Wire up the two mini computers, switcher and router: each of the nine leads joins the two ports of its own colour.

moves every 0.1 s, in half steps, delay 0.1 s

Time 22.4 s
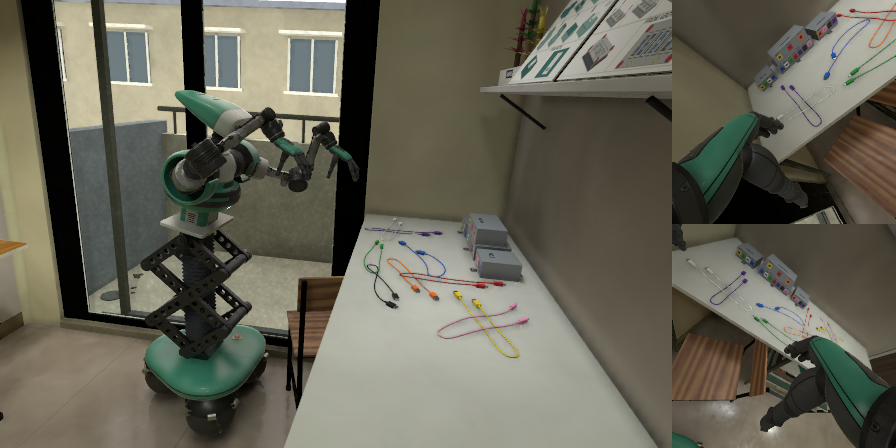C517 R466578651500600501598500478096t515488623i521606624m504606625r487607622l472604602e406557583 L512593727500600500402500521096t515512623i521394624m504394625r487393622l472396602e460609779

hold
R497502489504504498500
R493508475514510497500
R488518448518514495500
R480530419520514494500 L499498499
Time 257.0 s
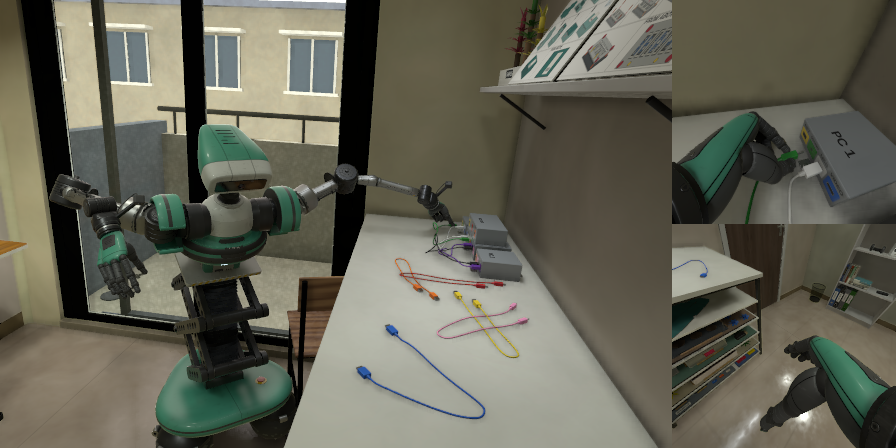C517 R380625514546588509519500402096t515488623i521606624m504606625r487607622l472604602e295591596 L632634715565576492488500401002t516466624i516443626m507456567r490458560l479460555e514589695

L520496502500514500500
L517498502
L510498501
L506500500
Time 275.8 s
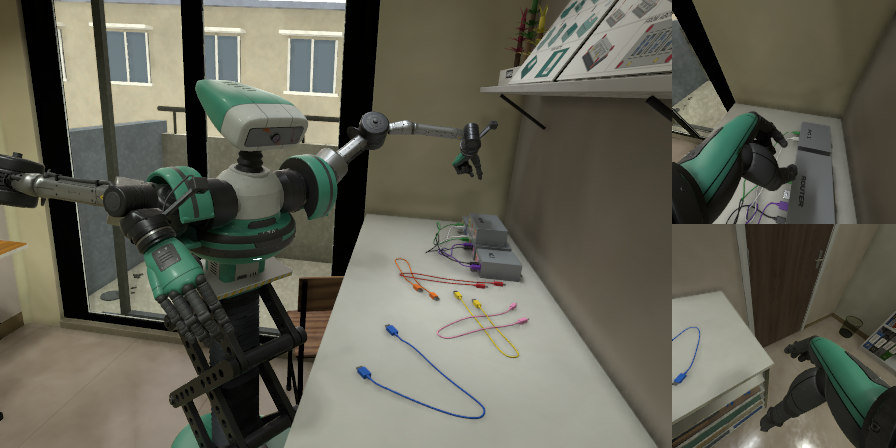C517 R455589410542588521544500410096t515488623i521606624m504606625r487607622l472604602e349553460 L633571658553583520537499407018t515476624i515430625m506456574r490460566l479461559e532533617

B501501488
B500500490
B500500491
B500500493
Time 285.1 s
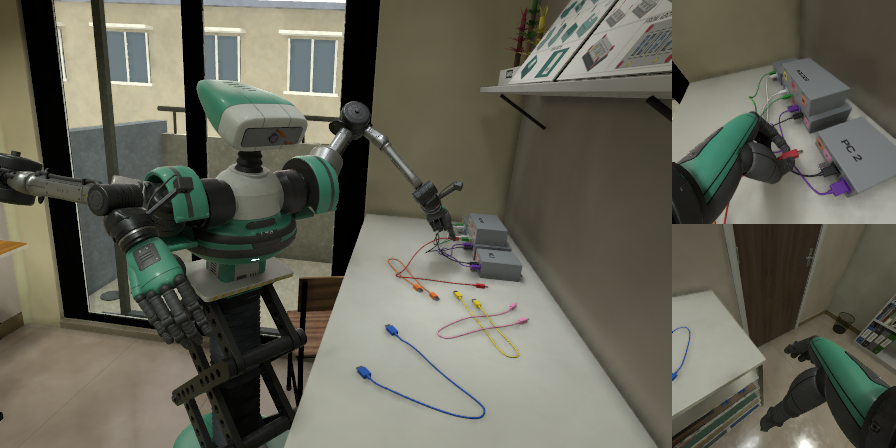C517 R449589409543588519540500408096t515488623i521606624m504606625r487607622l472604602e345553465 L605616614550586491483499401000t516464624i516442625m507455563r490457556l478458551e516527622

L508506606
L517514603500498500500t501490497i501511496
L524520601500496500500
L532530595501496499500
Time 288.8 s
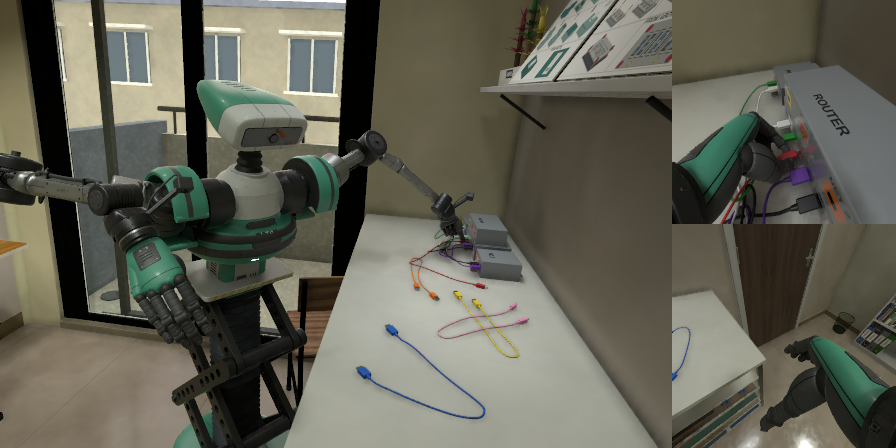C517 R449589410543588519540500408096t515488623i521606624m504606625r487607622l472604602e345553465 L629634658553585496492500400000t514464624i516442626m507455564r490457556l478458551e530549627

L501496501
L501496499t501492498i501508497
L500496494t501495499i501505498m500500501l501501501
L501498499t501496499m500501503r500501502l501501502
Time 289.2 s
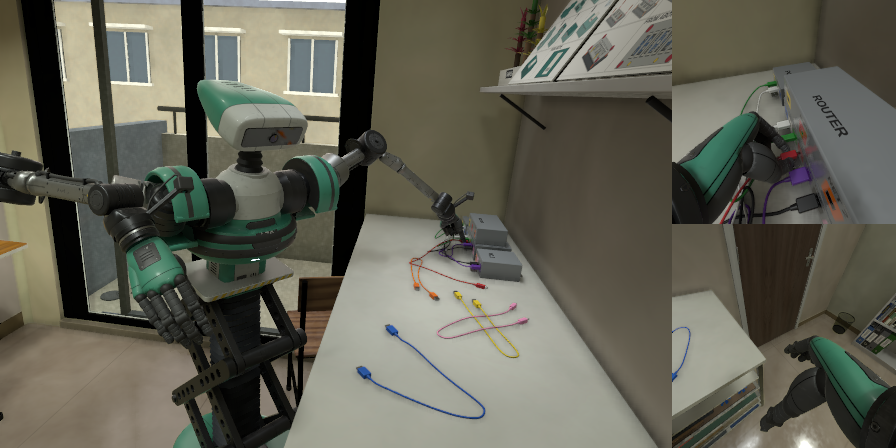C517 R449589410543588519540500408096t515488623i521606624m504606625r487607622l472604602e345553465 L629633658553585496492500400001t514464624i516442626m507455563r490457556l478458551e530549627

L503502506i501505499r500501503l501501503
L501506501m500501503
L503506497t501495499
L503506500i501506498
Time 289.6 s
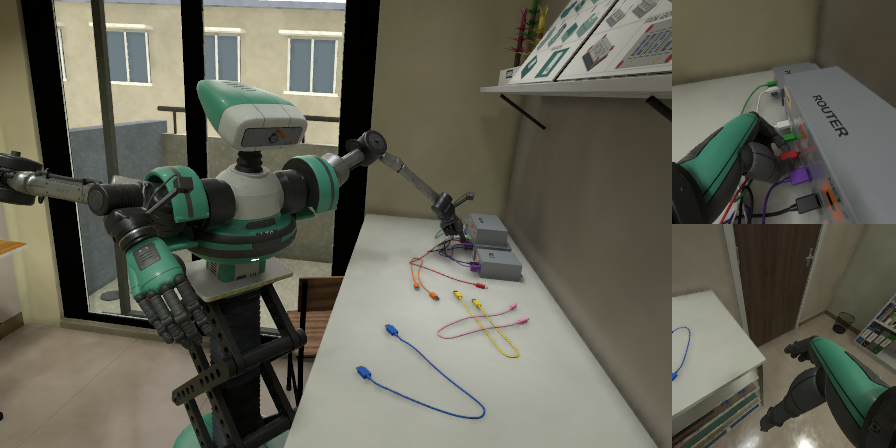C517 R449589409543588519540500408096t515488623i521606624m504606625r487607622l472604602e345553465 L629634658553585496492500400001t514465624i516442626m507456567r490458559l479459554e530549627

L503506506t501494499
L504504501
L504500496
hold
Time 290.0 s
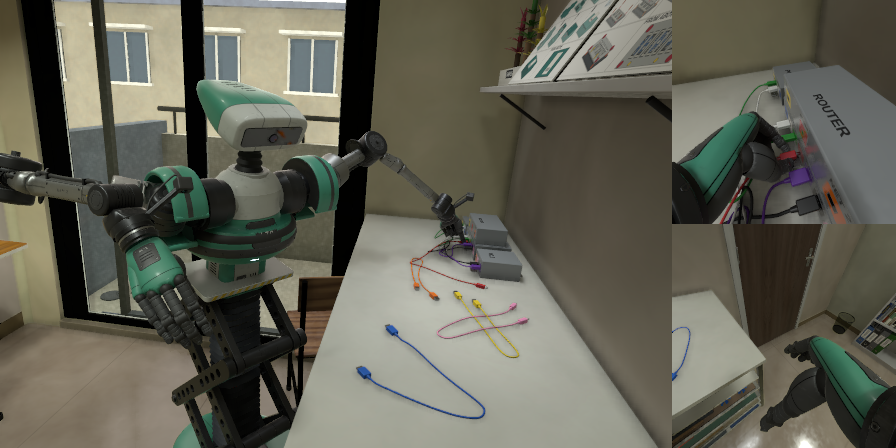C517 R449589409543588519540500408096t515488623i521606624m504606625r487607622l472604602e345553465 L629634658553585496492500400000t513464625i516442625m507456567r490458559l479459554e531549627

Lt502496499i501505499r500500501
L503502500m500500501r500501501l500501501
Lt502497499i500504499m500500502r500501502
Ll500501502
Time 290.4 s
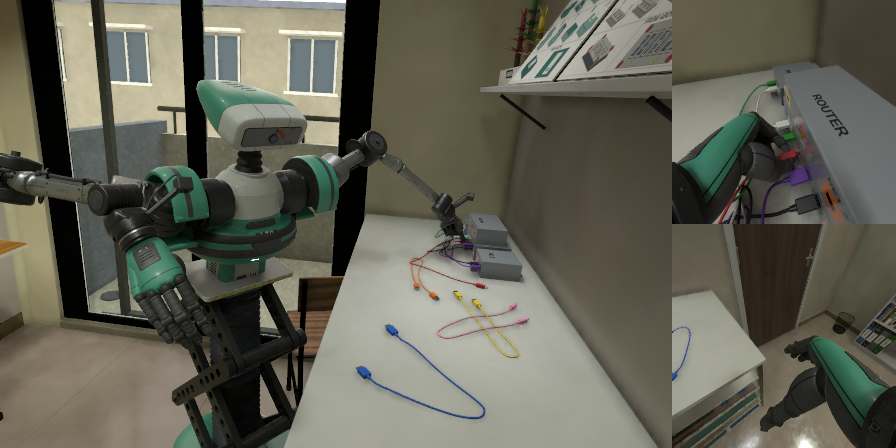C517 R449589409543588519540500408096t515488623i521606624m504606625r487607622l472604602e345553465 L629634658553585496492500400000t514464625i516442626m507456568r490459560l479460555e531549627

Li500503499m499500502r500500502
Lt502495499i501505499m499500502r500500502l501500502
L503500500t503486495i503514495m500500501r500500501l501500501
L504500501t504476490i505524489m500500498r500500498l500499499
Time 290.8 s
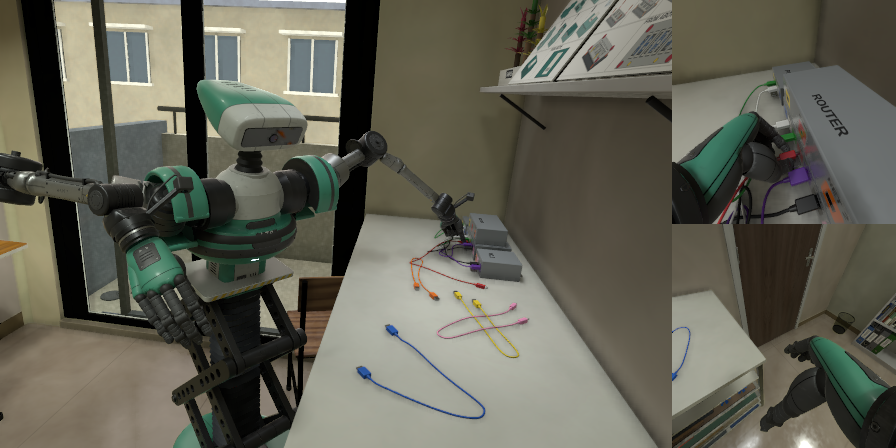C517 R449589409543588519540500408096t515488623i521606624m504606625r487607622l472604602e345553465 L629634658553585496492500400000t514464624i516442626m506456570r490459563l479461557e531549627

L506502497t505469486i506531484m500500497l500500498
L504502493m500500497r500500497l500500498
L504506493m500500497r499500497l501499498
L505508494500500500500m500500497l501499498
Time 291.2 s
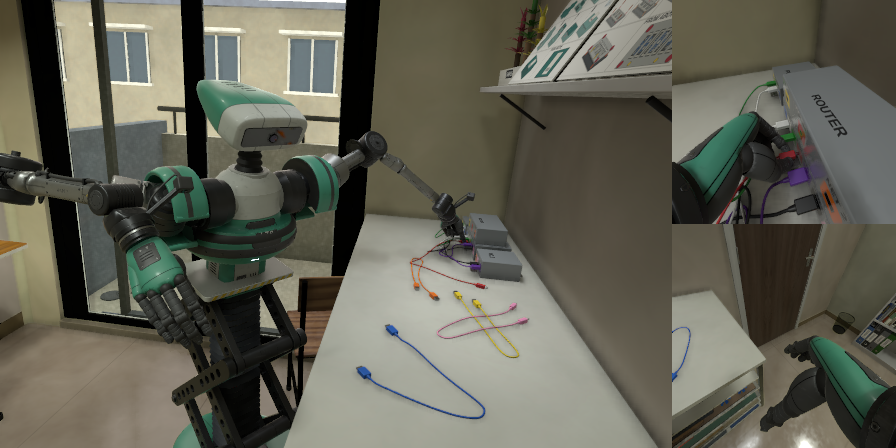C517 R449589410543588519540500408096t515488623i521606624m504606625r487607622l472604602e345553465 L630634658553585496492500400000t513463624i516443625m506456567r490459560l479460555e531549627

L506508497m500500497r500499497l500499498
L506506500
L506504500m500499498l500499498
L506502497
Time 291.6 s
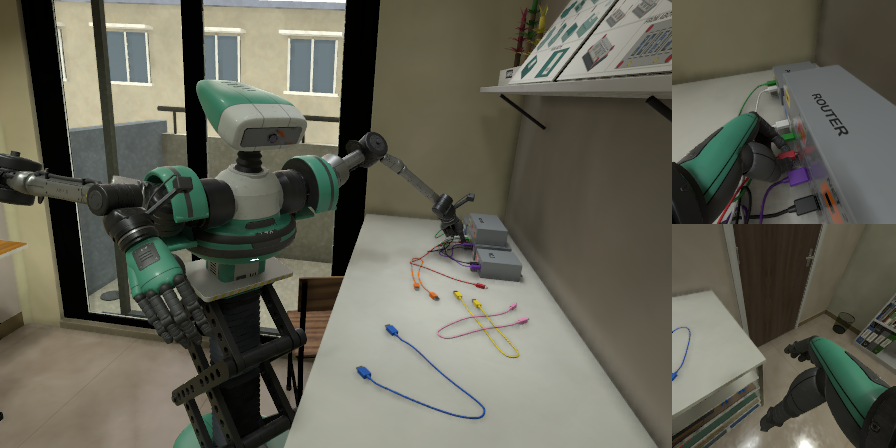C517 R449589409543588519540500408096t515488623i521606624m504606625r487607622l472604602e345553465 L630634658553585496493500400000t513463624i516443625m506456564r490458557l478459552e531550627

Lr499499499
hold
hold
L494504497t505474488i505527487
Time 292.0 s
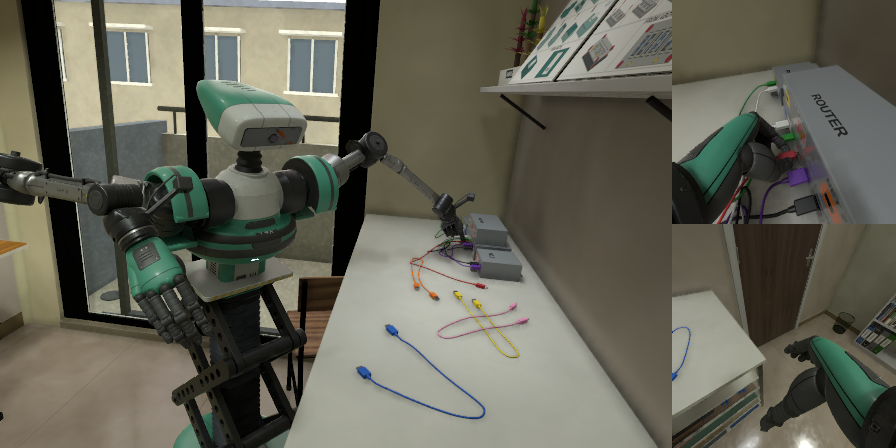C517 R449589410543588519540500408096t515488623i521606624m504606625r487607622l472604602e345553465 L630634658553585496493500400000t512463624i516443625m506455563r490457556l478458551e531550627

L484504499t505476490i505524489r500499500
L486504503t504480493i504520492m500500499
L490498507t503489497i502513496r500499499
Lt503492498i497510497
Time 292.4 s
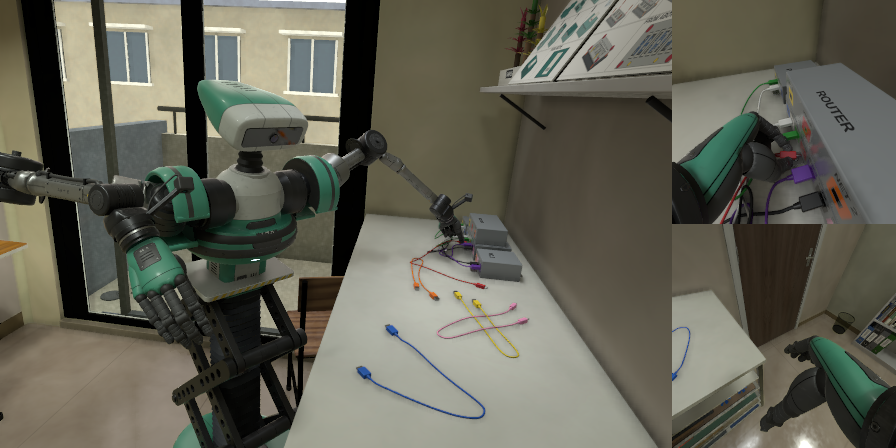C517 R449589409543588519540500408096t515488623i521606624m504606625r487607622l472604602e345553465 L628635658553585496492500400000t512462624i524444626m506455563r490457556l478458551e530548627

L499500501i493508497
Lt504491497i499511496
Lt503490497
Lm500500501r500500501
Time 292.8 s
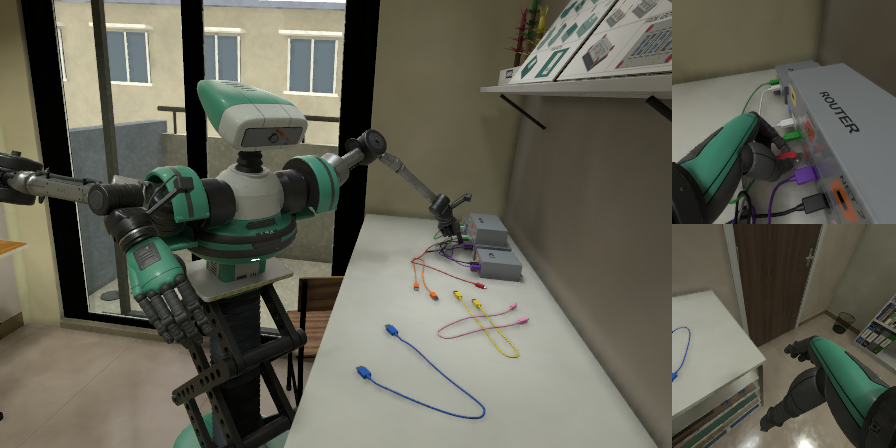C517 R449589409543588519540500408096t515488623i521606624m504606625r487607622l472604602e345553465 L627635659553585496492500400000t513464624i516442626m506455562r490457555l478458551e530548627

Li502510497
hold
L497498500
hold
hold
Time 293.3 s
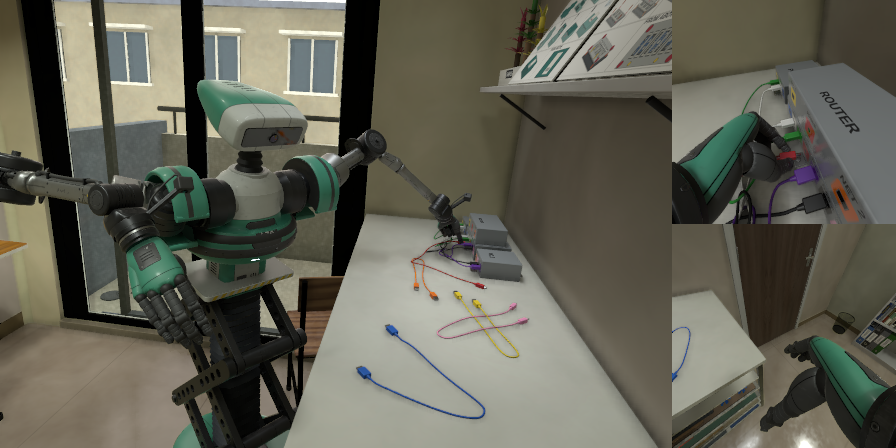C517 R449589410543588519540500408096t515488623i521606624m504606625r487607622l472604602e345553465 L627635659553585496492500400000t513464624i516442626m506455563r490457556l478458551e530548627

hold
L501500501498498490500
L504502501498496479500
L503502500496494475500
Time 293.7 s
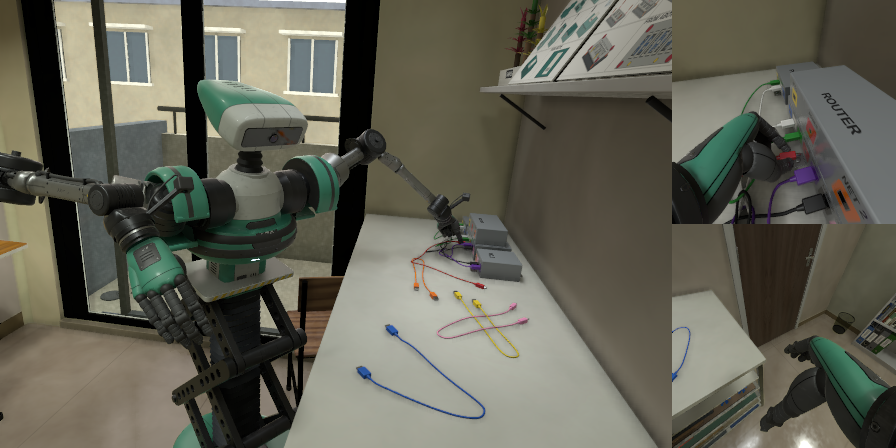C517 R449589409543588519540500408096t515488623i521606624m504606625r487607622l472604602e345553465 L627635659555583496493500400000t513464624i516442626m506455563r490457556l478458551e530548628

L503502497495494476500
L504500498498496485500
L504500498
L506500500
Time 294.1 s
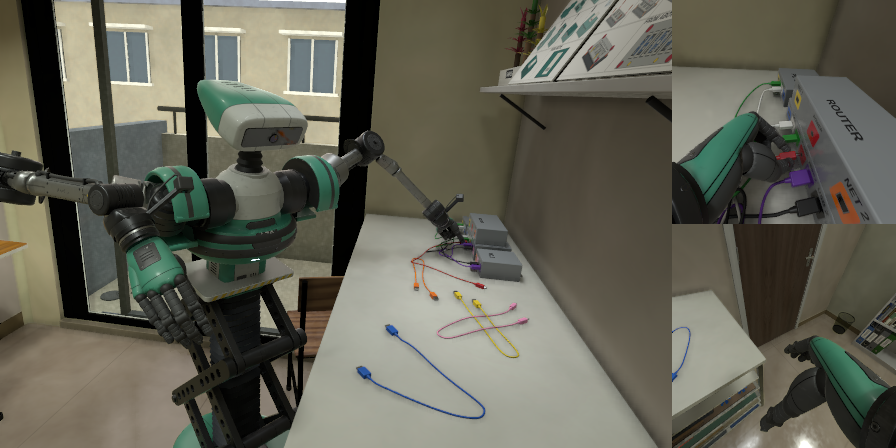C517 R449589410543588519540500408096t515488623i521606624m504606625r487607622l472604602e345553465 L629635659568573496496498400000t513464624i516442626m506455563r490457556l478458551e528549629

L506500500
L507500498
L507500498i501511496
Lt504488497i502513496
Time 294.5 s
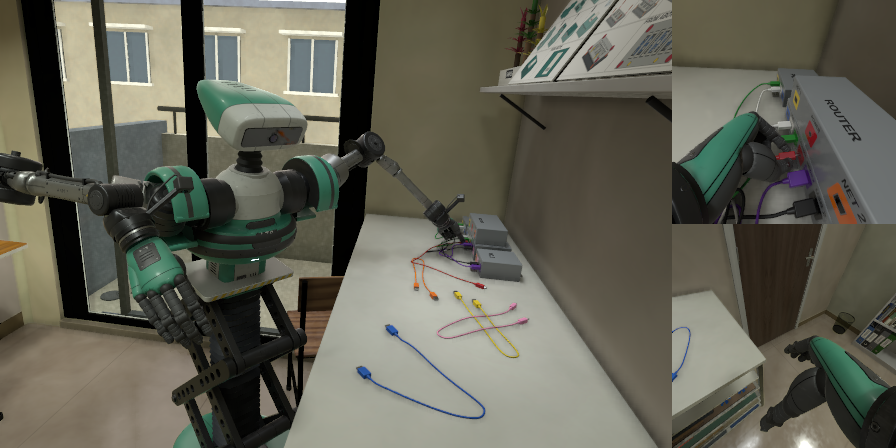C517 R449589410543588519540500408096t515488623i521606624m504606625r487607622l472604602e345553465 L629635659568573497497498400000t512464624i516442626m506455563r490457556l478458551e529550629

Lt504486496i502515495
Lt504484495i502516494
Lt505483494i503518493
Lt505481493i503520492r500500499
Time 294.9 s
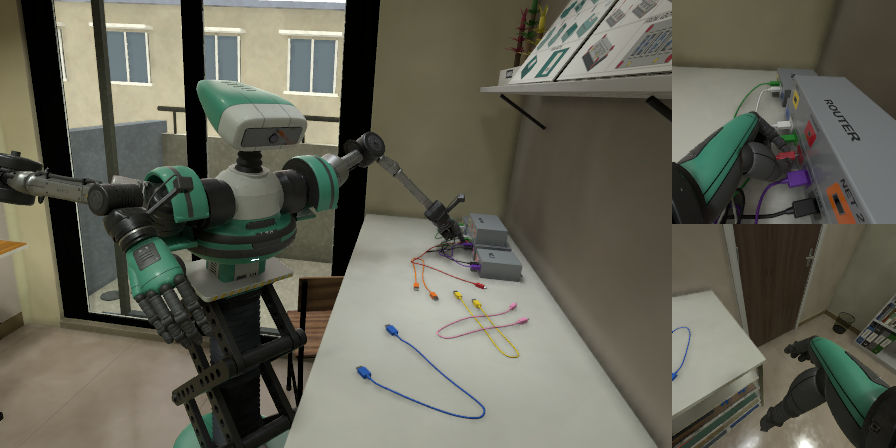C517 R449589410543588519540500408096t515488623i521606624m504606625r487607622l472604602e345553465 L630635658568573497497499400000t512463624i516443626m506455563r490457556l478458551e529550629

hold
L501498496
L498496493
L499496499
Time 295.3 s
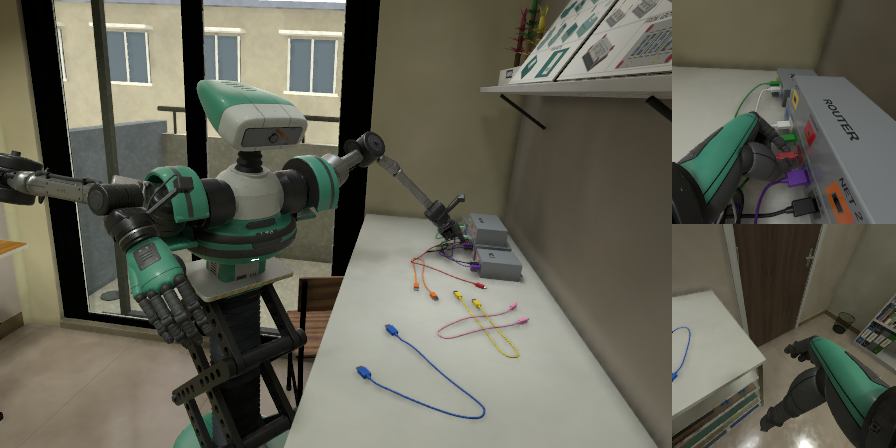C517 R449589410543588519540500408096t515488623i521606624m504606625r487607622l472604602e345553465 L630634658568573497497499400000t512463624i516443626m506455563r490457556l478458551e529550629

L500496503
L500496500t504486496i503515495m500500499
L500496494t504491498i502510497
L503498497m500500501
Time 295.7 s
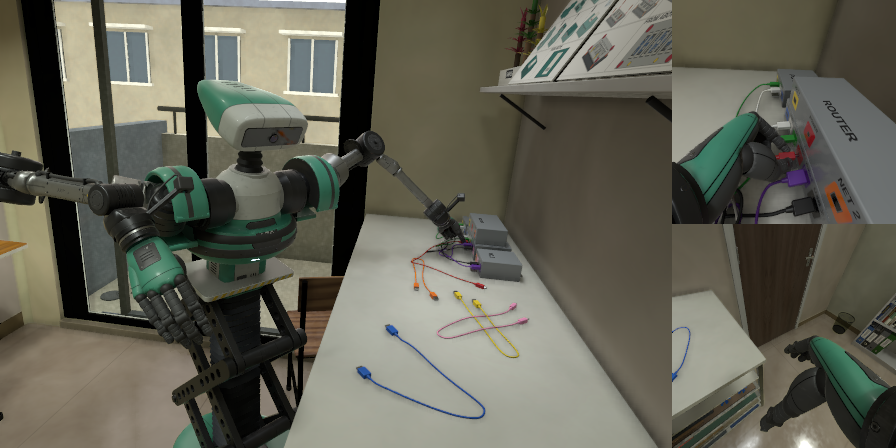C517 R449589410543588519540500408096t515488623i521606624m504606625r487607622l472604602e345553465 L629634658568573497497498400000t512463624i516442626m506455563r490457556l478458551e529549629

L504500504t504489497i502512496m500500501
L504504501t504487496i502514495
L506506497t504485495i502516494
L506506500t504484495i502517494m500500499
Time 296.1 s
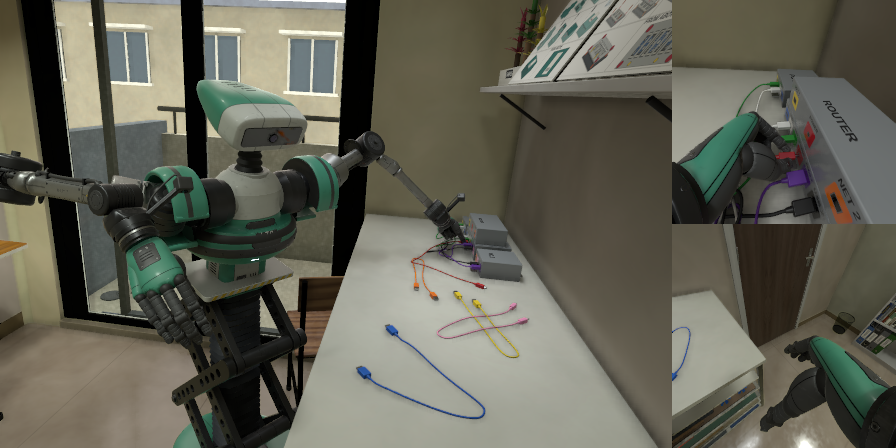C517 R449589410543588519540500408096t515488623i521606624m504606625r487607622l472604602e345553465 L630634658568573497497498400000t512463625i516442626m506455563r490457556l478458551e529550629

L506506505t505482494i504519493
L504502501t506481493i504520492
L504498496t506481493
hold
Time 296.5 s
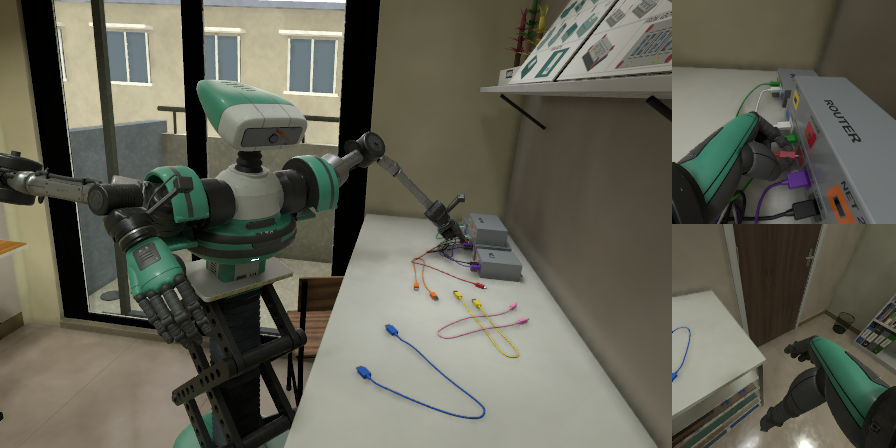C517 R449589410543588519540500408096t515488623i521606624m504606625r487607622l472604602e345553465 L630635659568573497497499400000t512461624i521443627m507455562r490457556l478458551e529550629

hold
hold
L506500497t506475489i499528486m500500501
L508500497t507471486i500532483
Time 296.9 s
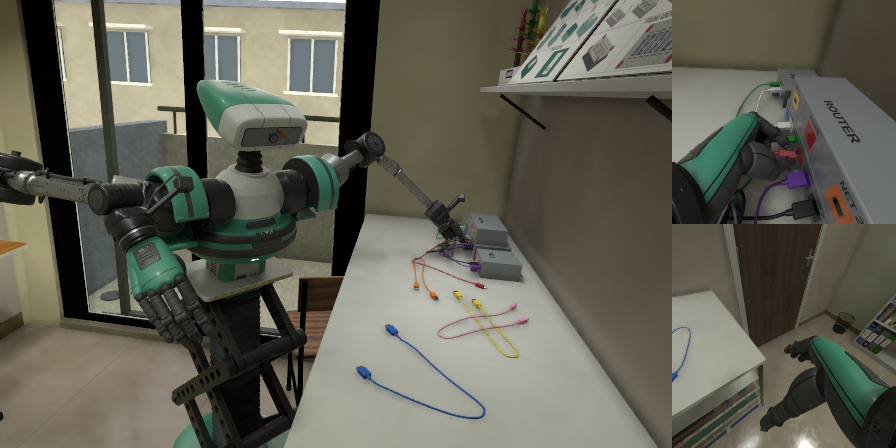C517 R449589410543588519540500408096t515488623i521606624m504606625r487607622l472604602e345553465 L630634659568573497497499400000t512461624i522443627m507455562r490457556l478458551e529550629

L507502493i502533482
L504504490t509470486
L504508490m500500499
L505510491
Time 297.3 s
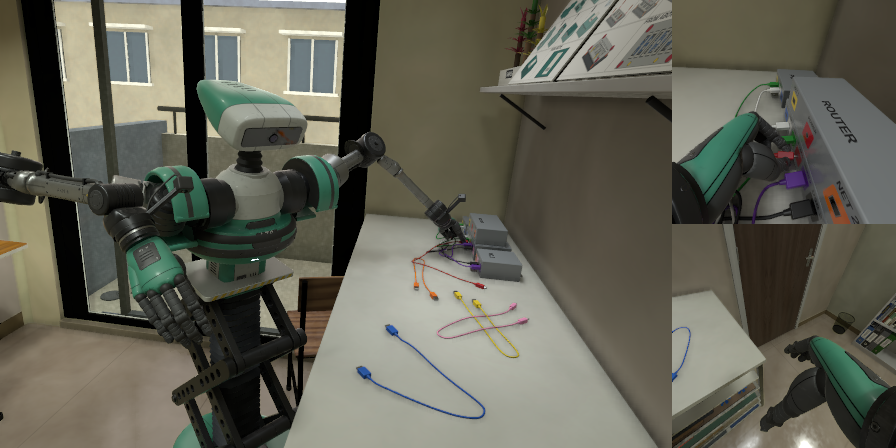C517 R449589410543588519540500408096t515488623i521606624m504606625r487607622l472604602e345553465 L630634658568573497497499400000t509461623i516443626m507455563r490457556l478458551e530550629

L505510494
L507508495
L507504495
hold
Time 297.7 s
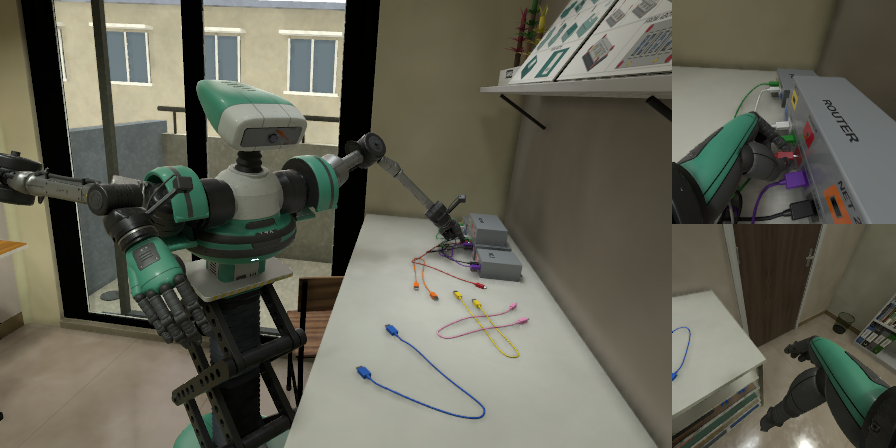C517 R449589410543588519540500408096t515488623i521606624m504606625r487607622l472604602e345553465 L630635659568573497497499400000t508461623i516443626m507455562r490457556l478458551e530551629

L507504493
hold
hold
L505502491500494506500
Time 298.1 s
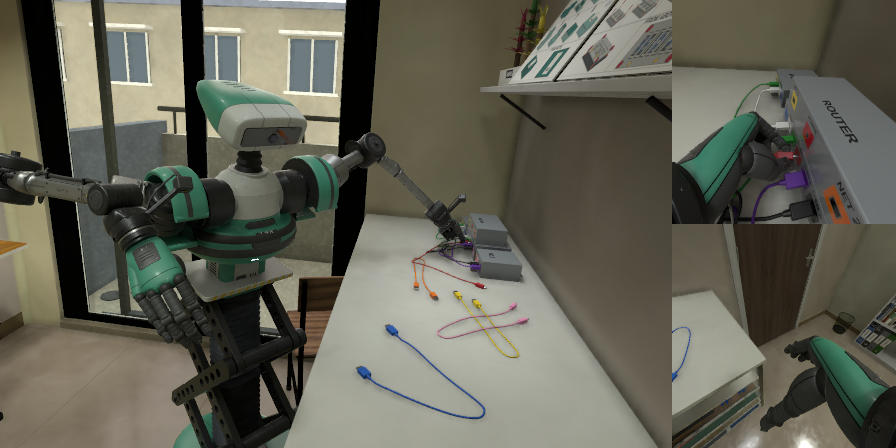C517 R449589410543588519540500408096t515488623i521606624m504606625r487607622l472604602e345553465 L631635659568573497497499400000t508461623i516443626m507455562r490457556l478458551e530551629

L505500488500486511500
L505500488501482514500
L505500488499480516500
L507500487498480514500
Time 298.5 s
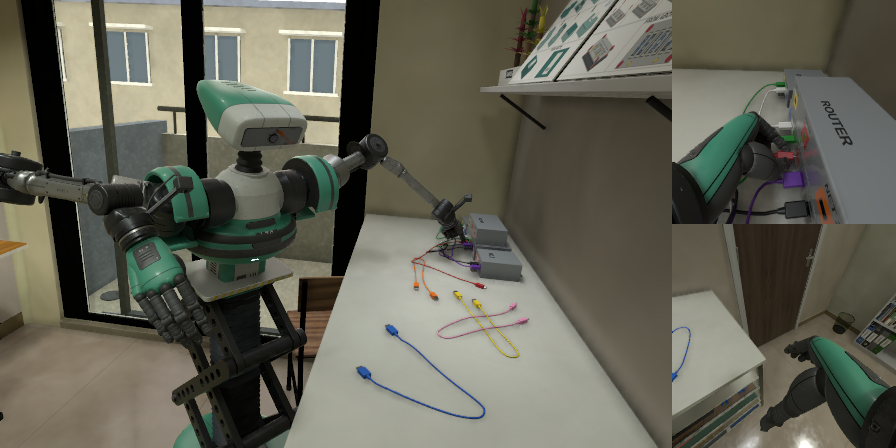C517 R449589410543588519540500408096t515488623i521606624m504606625r487607622l472604602e345553465 L630634658562578505508500400000t508461623i516443626m507455562r490457556l478458551e532552628

L507502487499482510500
L505502488500488506500
L505504491500494503500
L504504493499498501500
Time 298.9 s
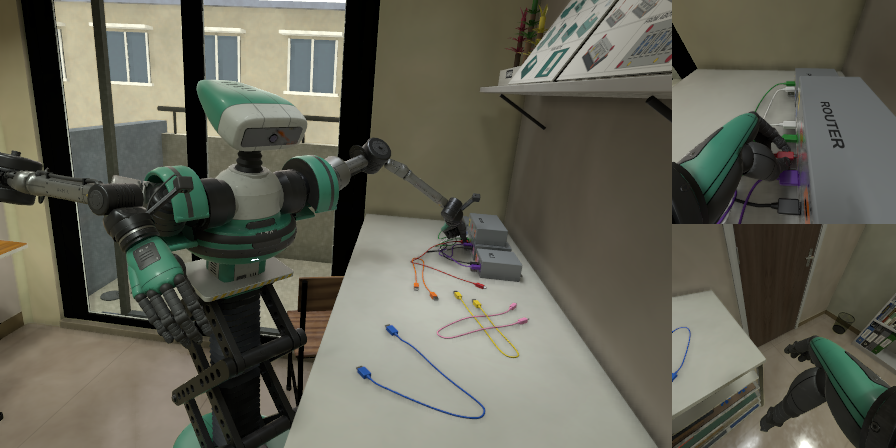C517 R449589410543588519540500408096t515488623i521606624m504606625r487607622l472604602e345553465 L630634657556582512520501402000t508461623i516443626m507455562r490457556l478458551e535555626

L504504493
hold
hold
L504504496499504501500
L506504497499506501500
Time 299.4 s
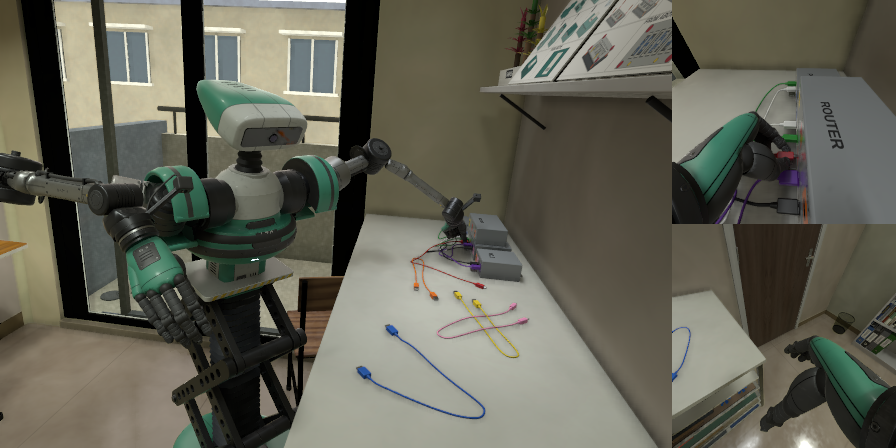C517 R449589410543588519540500408096t515488623i521606624m504606625r487607622l472604602e345553465 L630633657556582513521501402000t508461623i516443626m507455562r490457556l478458551e535555626

L507502498499506499500
L507502498499506499500
L508506497
L508508494
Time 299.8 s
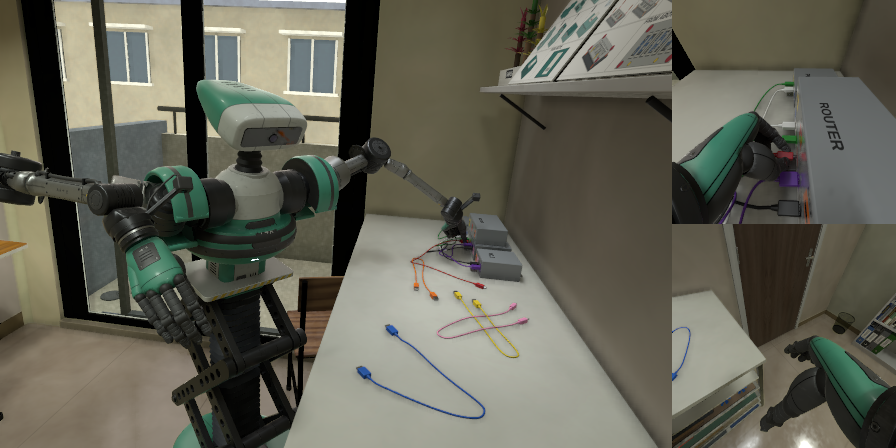C517 R449589410543588519540500408096t515488623i521606624m504606625r487607622l472604602e345553465 L631633658556582511518500402000t508460623i516443626m507455562r490457556l478458551e534555626

L510506493
L510502493
L510504493
hold
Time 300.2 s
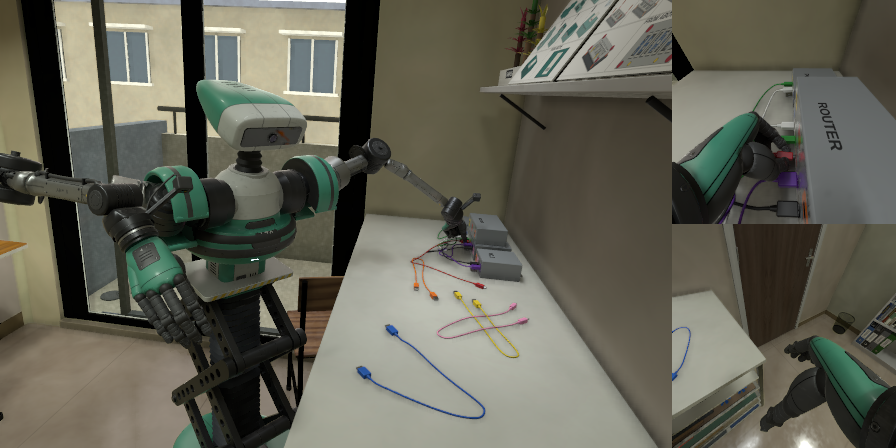C517 R449589410543588519540500408096t515488623i521606624m504606625r487607622l472604602e345553465 L631633658556582510518500402000t507460623i516443626m507455562r490457556l478458551e535555626

hold
Lt513471487i506533483
hold
hold
L510510493500500500500
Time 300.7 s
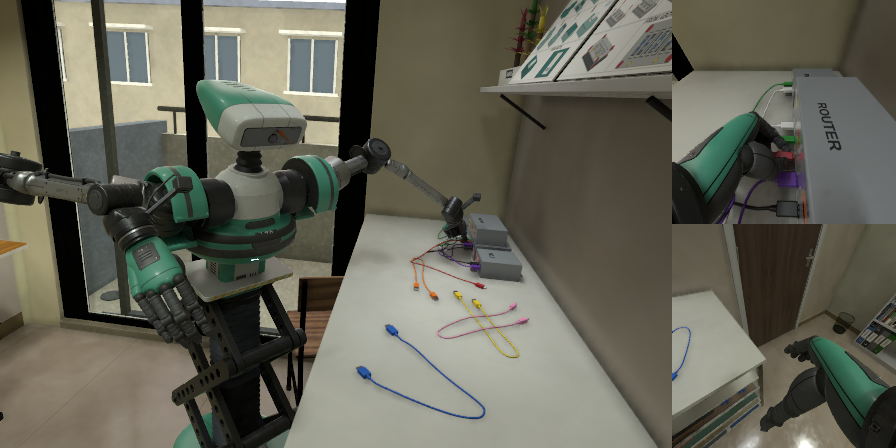C517 R449589410543588519540500408096t515488623i521606624m504606625r487607622l472604602e345553465 L631633658556582511518500402000t507460623i516442626m507455562r490457556l478458551e535555626

L510512493500498500500
L512512492497496500500
L512510492497496500500
L514510491
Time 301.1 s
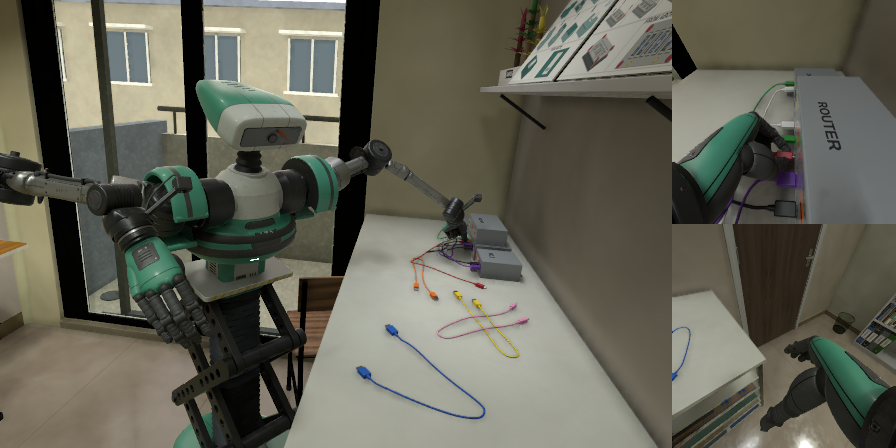C517 R449589410543588519540500408096t515488623i521606624m504606625r487607622l472604602e345553465 L632634658556582512521500402000t507459623i516442626m507455562r490457556l478458551e536556626

L515510490
hold
L514508491
hold
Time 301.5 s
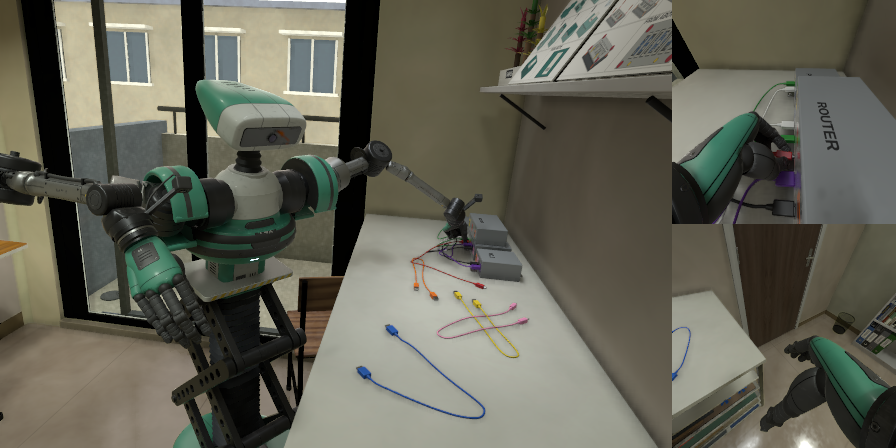C517 R449589410543588519540500408096t515488623i521606624m504606625r487607622l472604602e345553465 L632634657556582513522501402000t506459623i516442626m507455562r490457556l478458551e536557626

hold
L512508490t515473487
L512508487
L514506485
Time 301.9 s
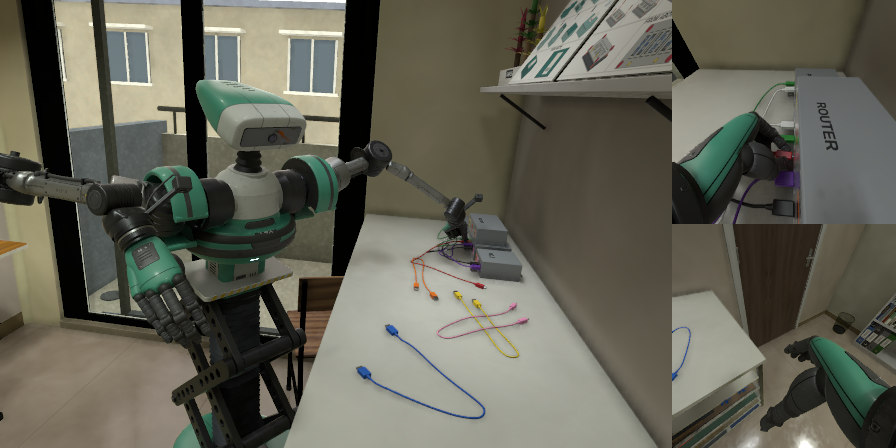C517 R449589410543588519540500408096t515488623i521606624m504606625r487607622l472604602e345553465 L632634657556582513522501402000t506458622i516442627m507455562r490457556l478458551e536557626

hold
L512510490
L511512491
L512512492
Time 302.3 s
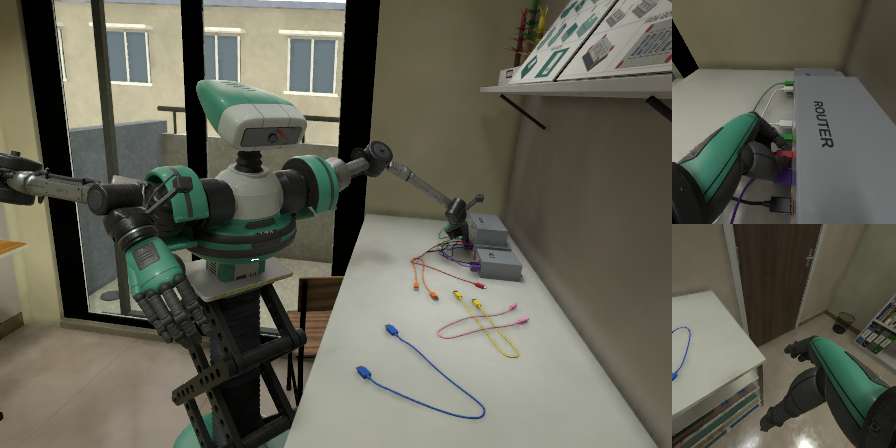C517 R449589410543588519540500408096t515488623i521606624m504606625r487607622l472604602e345553465 L633634657556582513522501402000t508458623i516441627m507455562r490457556l478458551e536557626

L513512495
L514510494
L512508492
hold
hold
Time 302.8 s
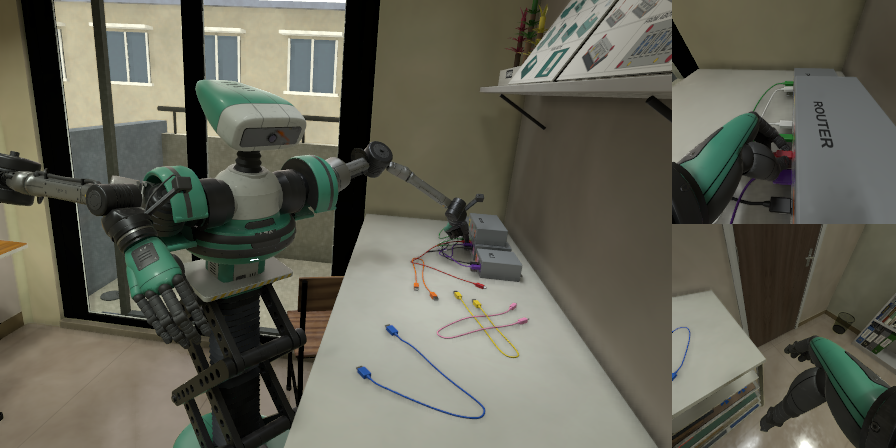C517 R449589410543588519540500408096t515488623i521606624m504606625r487607622l472604602e345553465 L633633657556582513522501402000t508458623i516441627m507455562r490457556l478458551e537558625

hold
L512510492
L514512494
L515510492
hold
Lt514474488i507535482
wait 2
L507506498499514499500t507486495i503519493
L500500506499524499500t501500500i501500500
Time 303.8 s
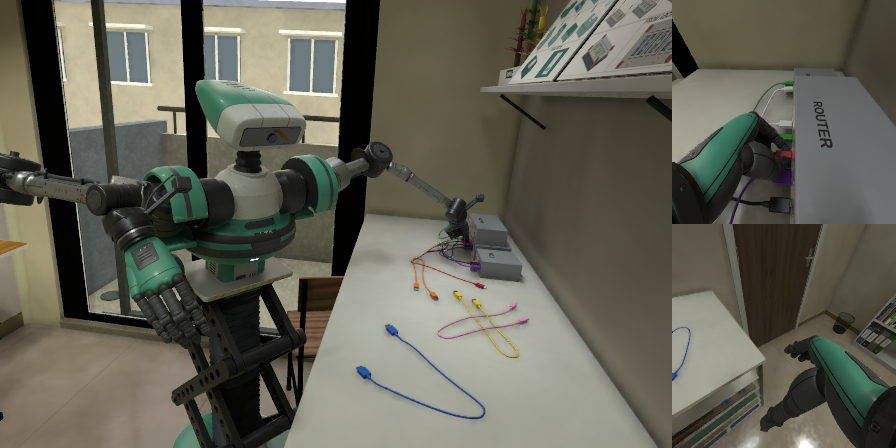C517 R448589410543588519540500408096t515488623i521606624m504606625r487607622l472604602e345553465 L633633657556582513522501402000t508458623i515441627m507455562r490457556l478458551e537558625

L499500504499522501500t500501500i500499500
L500502503499516501500t500501500i500499500
L499502501500510500500t501501500i500499500
L499498501500506500500t501502500i500498500
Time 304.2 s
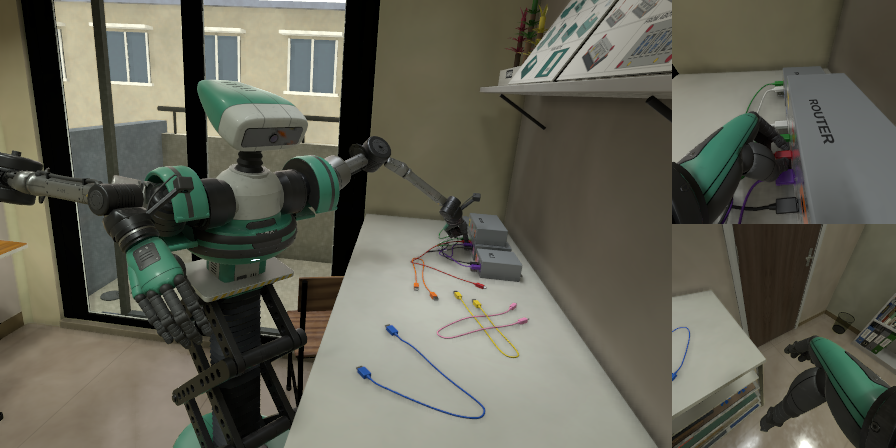C517 R449589409543588519540500408096t515488623i521606624m504606625r487607622l472604602e345553465 L633633657557582504508500400000t507461623i515438627m507455562r490457556l478458551e534553626

L496486502500504500500t503507500i499496498m500501504r500502504l500501503
L490472502500504500500t505505501i500501499m500501505
L476460497500504500500t505508501i499497499m500500503r500501503
L460452487500506500500t504507501i500497500m500500506r500502503l501502503
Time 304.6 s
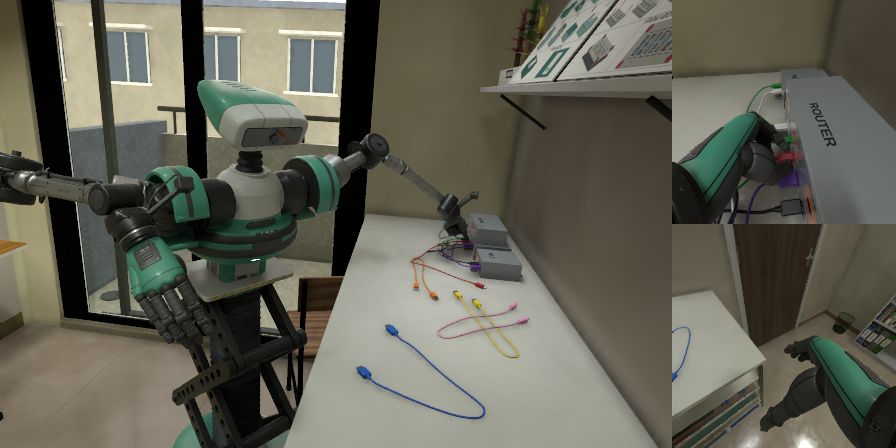C517 R449589410543588519540500408096t515488623i521606624m504606625r487607622l472604602e345553465 L632631657557582502504500400005t511466623i515436626m507456566r490459559l478459553e532550627

L451448468500516500500r500502504l501502503e444440508
L446448447500526503500m500499504l501501503e434438507
L448456430500528503500m500500502r500500502
L456464418500528503500m499500502r500500502l500500502
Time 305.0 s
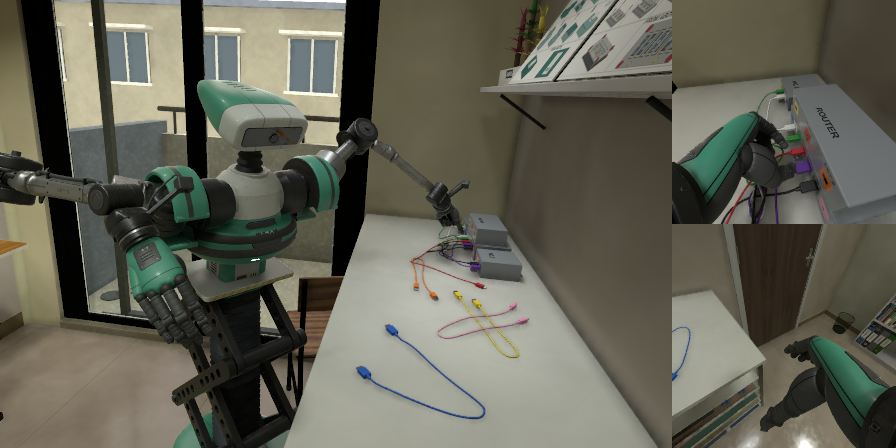C517 R449589410543588519540500408096t515488623i521606624m504606625r487607622l472604602e345553465 L622620650556582496493500400013t514473624i515433626m507456571r490461563l479461557e520538628

L465472411499526504500
L470480406499524504500m500500502r500500502l500500502
L472486403500524503500r500499501
L476490402500524503500r500499501
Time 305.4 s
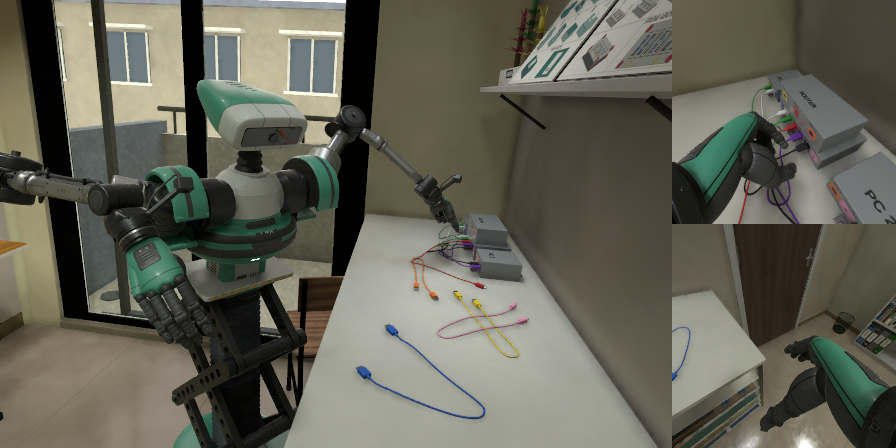C517 R449589409543588519540500408096t515488623i521606624m504606625r487607622l472604602e345552465 L613614631553584486474500403014t514473624i515433626m506456573r490461565l478461559e511529627

L482496402500524503500
L486502400501524501500
L491508401500524503500
L495514403500524503500
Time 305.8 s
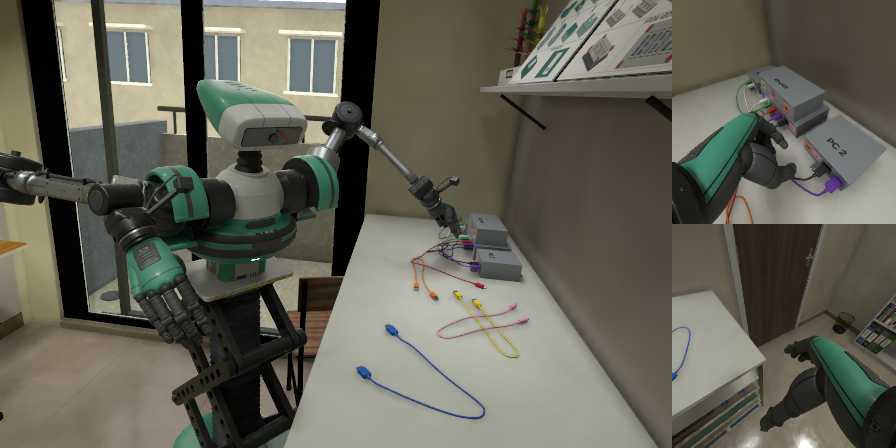C517 R449589409543588519540500408096t515488623i521606624m504606625r487607622l472604602e345552465 L608613610548585478458501409014t514473624i515433626m506456574r490460566l479461560e510527626

L500524402500526503500
L508532406501526501500
L517542414501528501500
L524548427499528501500
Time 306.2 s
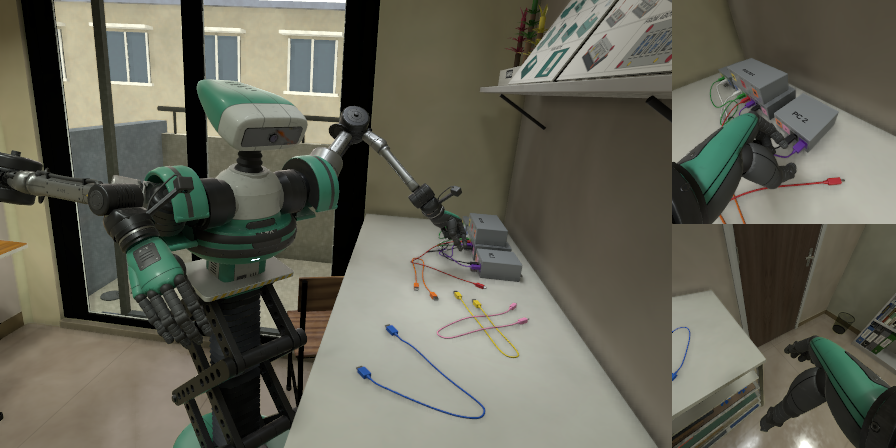C517 R449589409543588519540500408096t515488623i521606624m504606625r487607622l472604602e345552465 L608618588542586471442501419014t514473624i515433626m506456574r490460566l479461560e518531625

L528550449499524501500
L526544469501518501500
L515524487501510499500
L506506497
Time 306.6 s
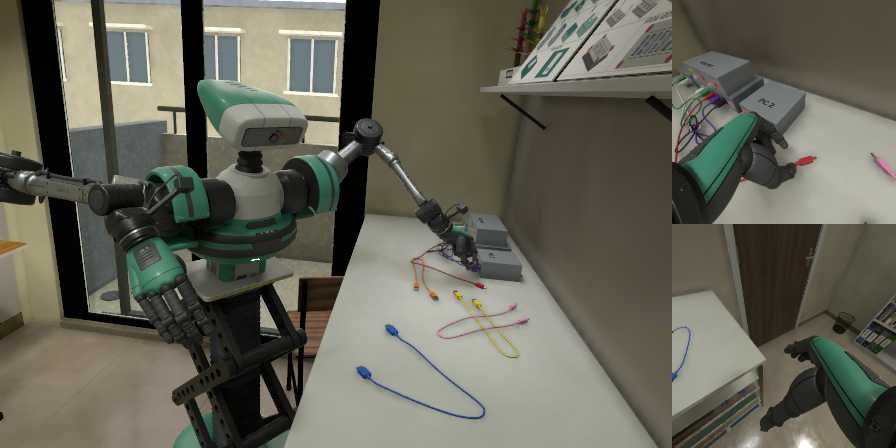C517 R449589409543588519540500408096t515488623i521606624m504606625r487607622l472604602e345552465 L613629576535587464428500430014t514473624i515433626m506456574r490460566l479461560e528540625

hold
hold
L508518494
L514536488
